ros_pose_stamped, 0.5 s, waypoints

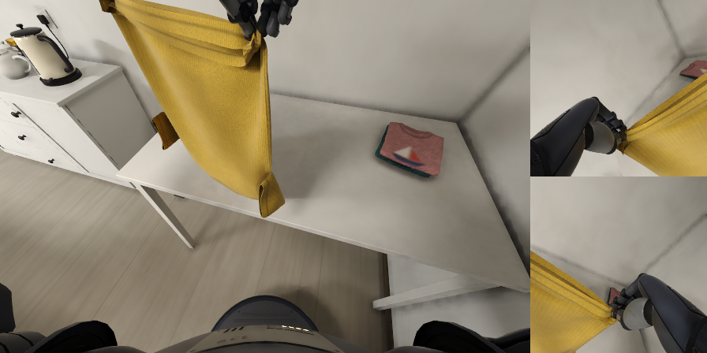R 392 15 474, 27 -20 -94, 75 -57 33, 0, tips 15 40 124, 22 52 126, 2 48 124, -12 47 122, -27 49 109. L 572 255 474, 28 -21 -94, -75 57 -35, 0, tips 16 -40 124, 22 -53 126, 2 -49 126, -12 -47 122, -27 -49 109. Base. Head 0 52. Camera 125 0 538, 62 0 -78, 0 -100 0
right_pose: {position: {x: 0.3917, y: 0.0151, z: 0.4737}, orientation: {x: 0.883, y: 0.439, z: 0.077, w: 0.150}}
right_gripper: {position: 0.0000}
right_thumb: {thumb_x: 0.0147, thumb_y: 0.0402, thumb_z: 0.1240}
right_index: {index_x: 0.0220, index_y: 0.0523, index_z: 0.1263}
right_middle: {middle_x: 0.0024, middle_y: 0.0481, middle_z: 0.1241}
right_ring: {ring_x: -0.0125, ring_y: 0.0474, ring_z: 0.1220}
right_little: {little_x: -0.0272, little_y: 0.0491, little_z: 0.1094}
left_pose: {position: {x: 0.5724, y: 0.2549, z: 0.4738}, orientation: {x: -0.437, y: 0.882, z: -0.157, w: 0.079}}
left_gripper: {position: 0.0000}
left_thumb: {thumb_x: 0.0156, thumb_y: -0.0403, thumb_z: 0.1238}
left_index: {index_x: 0.0217, index_y: -0.0528, index_z: 0.1264}
left_middle: {middle_x: 0.0024, middle_y: -0.0485, middle_z: 0.1259}
left_ring: {ring_x: -0.0124, ring_y: -0.0472, ring_z: 0.1220}
left_little: {little_x: -0.0272, little_y: -0.0490, little_z: 0.1095}
base: {forward: 0.0000, left: 0.0000, turn_left: 0.000}
head: {pan: 0.000, tilt: 0.901}

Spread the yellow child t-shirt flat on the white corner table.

right_pose: {position: {x: 0.4113, y: 0.0010, z: 0.4495}, orientation: {x: 0.883, y: 0.439, z: 0.076, w: 0.150}}
right_thumb: {thumb_x: 0.0212, thumb_y: 0.0789, thumb_z: 0.1011}
right_index: {index_x: 0.0180, index_y: 0.0253, index_z: 0.1129}
right_middle: {middle_x: 0.0048, middle_y: 0.0390, middle_z: 0.1187}
right_little: {little_x: -0.0271, little_y: 0.0499, little_z: 0.1093}
left_pose: {position: {x: 0.5938, y: 0.2397, z: 0.4499}, orientation: {x: -0.437, y: 0.882, z: -0.157, w: 0.079}}
left_thumb: {thumb_x: 0.0207, thumb_y: -0.0785, thumb_z: 0.1017}
left_index: {index_x: 0.0183, index_y: -0.0262, index_z: 0.1131}
left_middle: {middle_x: 0.0056, middle_y: -0.0356, middle_z: 0.1184}
left_ring: {ring_x: -0.0124, ring_y: -0.0475, ring_z: 0.1220}
left_little: {little_x: -0.0271, little_y: -0.0489, little_z: 0.1095}
head: {pan: -0.001, tilt: 0.901}
